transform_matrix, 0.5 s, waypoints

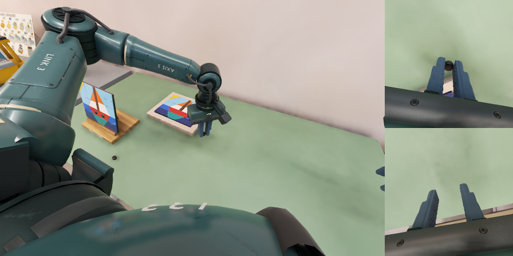R 440 -280 141, 0 0 -100, 100 -4 0, 35. L 436 173 68, 0 0 -100, -72 69 0, 14. Base. Head 29 46. Camera 100 39 460, 61 33 -72, 48 -88 0
right matrix: 0.045 0.999 0.000 0.440 0.999 -0.045 0.002 -0.280 0.002 0.000 -1.000 0.141; gripper: 0.035
left matrix: -0.689 -0.725 -0.004 0.436 -0.725 0.689 0.000 0.173 0.003 0.002 -1.000 0.068; gripper: 0.014
base: 0.000 0.000 0.000
head: 0.498 0.800

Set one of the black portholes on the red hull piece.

left matrix: -0.689 -0.724 -0.002 0.508 -0.724 0.689 0.004 0.291 -0.002 0.004 -1.000 0.068; gripper: 0.008
head: 0.496 0.800
